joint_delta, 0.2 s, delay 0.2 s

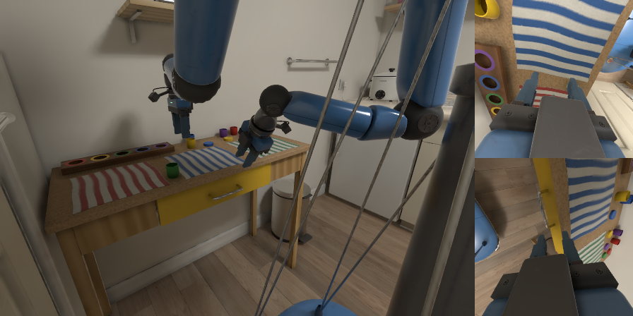R joints -48 -13 117 -25 -80 -43, 388 -15 830, 56 0 -83, 83 0 56, 33. L joints -13 37 66 0 -103 -77, 630 85 882, 0 0 -100, -100 0 0, 60. Torso joints 672. Base. Camera -130 374 1078, 77 -54 -36, -58 -82 -2

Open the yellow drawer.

R492514385486587552497 B500500500
